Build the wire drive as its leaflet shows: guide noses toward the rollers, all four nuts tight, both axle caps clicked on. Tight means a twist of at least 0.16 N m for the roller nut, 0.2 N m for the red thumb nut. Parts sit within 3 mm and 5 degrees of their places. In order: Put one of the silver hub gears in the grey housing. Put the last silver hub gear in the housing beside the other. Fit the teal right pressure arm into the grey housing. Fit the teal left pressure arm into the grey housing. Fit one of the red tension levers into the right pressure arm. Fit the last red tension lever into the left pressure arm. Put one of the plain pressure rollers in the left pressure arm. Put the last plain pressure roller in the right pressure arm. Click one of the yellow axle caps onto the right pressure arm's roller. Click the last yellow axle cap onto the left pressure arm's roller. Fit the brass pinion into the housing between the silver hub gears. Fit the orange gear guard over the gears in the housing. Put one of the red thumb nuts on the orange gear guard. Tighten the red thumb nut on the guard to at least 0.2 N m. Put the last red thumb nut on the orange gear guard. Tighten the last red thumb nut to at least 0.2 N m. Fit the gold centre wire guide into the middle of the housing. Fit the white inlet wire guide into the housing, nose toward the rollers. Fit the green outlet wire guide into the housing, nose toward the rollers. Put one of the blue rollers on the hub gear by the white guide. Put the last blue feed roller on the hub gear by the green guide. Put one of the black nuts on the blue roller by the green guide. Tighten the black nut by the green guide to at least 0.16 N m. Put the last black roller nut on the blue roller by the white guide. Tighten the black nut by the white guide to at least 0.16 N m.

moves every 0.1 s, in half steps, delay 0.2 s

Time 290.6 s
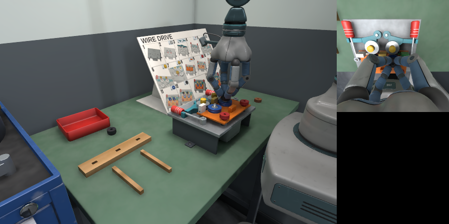C527 R544559398500600500600500507017t500483658i518500657m500518658r482500658e607462382

R503496500500394500500
R500496500500382500500m500501500
R498498501500378500500m500499499r499500500
R500500500500378500500
R500500500500378500500e500500500
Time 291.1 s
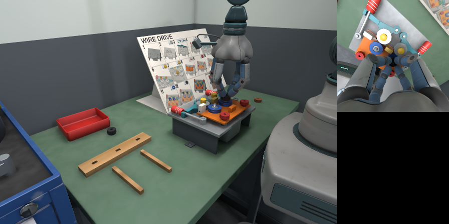C527 R544558398500600500570500572018t500483657i518500658m500520659r483500657e608461383

R500500500500380500500
R500500500500380500500
R498500501500378500500
R498500501500378500500
R502500499502378499500
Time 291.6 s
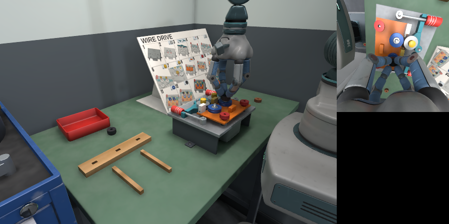C527 R544558398500600500469500595017t500483657i518500658m500518658r482500657e608461384

R499500498500378500500
R500500500500380500500
R500500500500380500500
R500502500502378499500
R499500498502378499500
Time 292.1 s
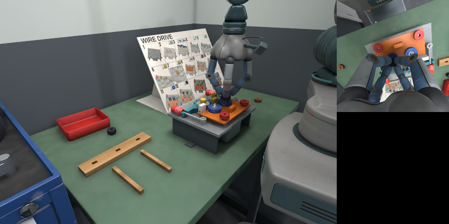C527 R544558398500600499400500506017t500483657i518500658m500518658r482500657e608460386

R500500500500380500500
R500500500500380500500
R500500500500378500500
R500500500500378500500
R500500500500378500500
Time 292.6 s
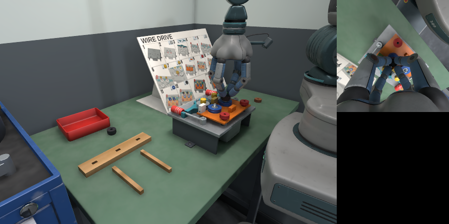C527 R544558398500600500448500414017t500483657i518500658m500518658r482500657e607460387

R500500500501382502500
R500504500501398502500
R500506500500420500500
R500510500500454500500
R500512500500488500500
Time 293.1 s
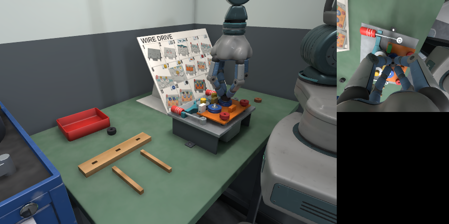C527 R544558398500600500544500410017t500483657i518500658m500518658r482500657e607461387

R500512500502522499500i499500500r500500501
R500510500502552499500t500499501
R500510500500584500500
R501510502500608500500
R501510502499622498500e494500492
